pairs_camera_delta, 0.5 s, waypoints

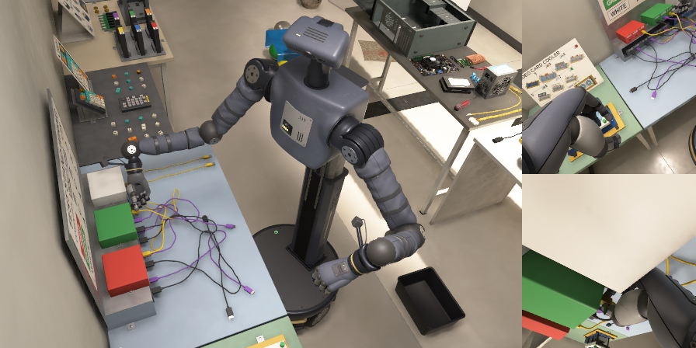R -455 130 1606, 23 80 -56, -3 58 81, 0, tips 11 38 123, 15 59 127, 6 45 63, -10 43 56, -22 42 51. L 180 303 1266, -10 52 85, 96 -16 22, 13, tips 15 -27 124, 15 -67 126, 7 -44 74, -10 -41 66, -21 -39 60. Base. Camera 1423, 5 -67 -74

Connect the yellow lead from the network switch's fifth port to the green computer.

R: position x=+0 y=-3 z=+2 rotation rx=-0.6 ry=-0.1 rz=+1.1 grip=+11 thumb thumb_x=+2 thumb_y=-12 thumb_z=+0 index index_x=-1 index_y=+10 index_z=-1 middle middle_x=+0 middle_y=-1 middle_z=+5 ring ring_x=+0 ring_y=-2 ring_z=+3 little little_x=+0 little_y=-1 little_z=+4 | L: position x=+0 y=+0 z=+0 rotation rx=-0.1 ry=-0.1 rz=-0.1 grip=+1 thumb thumb_x=+0 thumb_y=+0 thumb_z=+0 index index_x=+0 index_y=+0 index_z=+0 middle middle_x=+0 middle_y=+0 middle_z=+0 ring ring_x=+0 ring_y=+0 ring_z=-2 little little_x=+0 little_y=+0 little_z=+0 | base forward=+0 left=+0 turn_left=+0.0
